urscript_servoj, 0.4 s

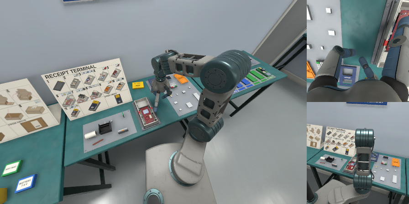R joints 32 -67 4 115 6 61 -39, 471 81 73, 1 -5 -100, 35 93 -4, 16, tips 0 -18 157, 123 0 139, 0 17 157, -123 0 139. Torso joints 477. Base. Camera 13 159 637, 59 -4 -81, -6 -100 0
servoj([0.5536, -1.1773, 0.0769, 2.0105, 0.1045, 1.0700, -0.6785])
rq_move(229)
set_thumb([0.000, -0.018, 0.157])
set_index([0.123, 0.000, 0.139])
set_middle([0.000, 0.017, 0.157])
set_ring([-0.123, 0.000, 0.139])
set_torso([0.477])
set_base([0.000, 0.000, 0.0000])

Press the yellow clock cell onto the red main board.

servoj([0.6841, -1.0266, 0.2160, 1.8459, 0.0203, 1.0814, -1.4754])
rq_move(235)
set_thumb([0.000, -0.016, 0.157])
set_index([0.120, 0.000, 0.142])
set_middle([0.000, 0.015, 0.156])
set_ring([-0.117, 0.000, 0.144])
set_base([0.000, 0.000, 0.0004])
